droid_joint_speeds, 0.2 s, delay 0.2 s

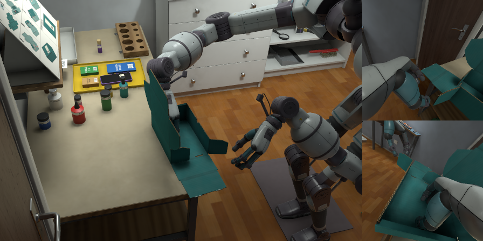R joints 89 36 -68 85 94 -66 -48, 761 -66 831, -1 0 -100, 5 100 0, 53, tips 22 21 153, 30 95 154, 6 95 154. L joints 22 12 -28 139 -37 -95 102, 557 144 847, 63 -22 -75, -32 -95 0, 50, tips 21 -22 153, 29 -93 155, 6 -93 155. Torso joints 430. Base. Camera 1041 1092 1913, -20 -73 -66, -97 25 2

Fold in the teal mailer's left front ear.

[-0.04, -0.03, -0.01, -0.07, -0.01, 0.03, -0.07, 0.55, 0.000, 0.000, 0.000, 0.000, 0.000, 0.000, 0.000, 0.000, 0.000, 0.18, -0.13, -0.02, -0.20, -0.03, -0.01, -0.02, 0.58, 0.000, 0.000, 0.000, 0.000, 0.000, 0.000, 0.000, 0.000, 0.000, -0.004, 0.000, 0.000, 0.00]
